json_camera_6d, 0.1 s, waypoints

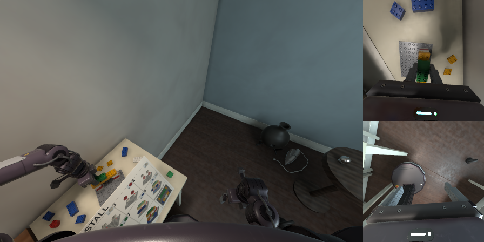R 248 372 591, 0 67 75, 100 -1 1, 110. L -451 308 658, 0 66 75, -62 -59 52, 30. Base. Camera 805, 0 -67 -75
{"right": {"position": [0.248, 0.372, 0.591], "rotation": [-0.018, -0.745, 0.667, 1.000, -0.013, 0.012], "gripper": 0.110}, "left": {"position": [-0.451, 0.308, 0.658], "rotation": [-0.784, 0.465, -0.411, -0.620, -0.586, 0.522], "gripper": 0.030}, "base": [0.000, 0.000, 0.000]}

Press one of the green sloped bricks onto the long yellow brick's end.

{"right": {"position": [0.248, 0.373, 0.591], "rotation": [-0.018, -0.746, 0.666, 1.000, -0.013, 0.012], "gripper": 0.110}, "left": {"position": [-0.451, 0.314, 0.664], "rotation": [-0.783, 0.464, -0.415, -0.623, -0.582, 0.523], "gripper": 0.020}, "base": [0.000, 0.000, 0.000]}
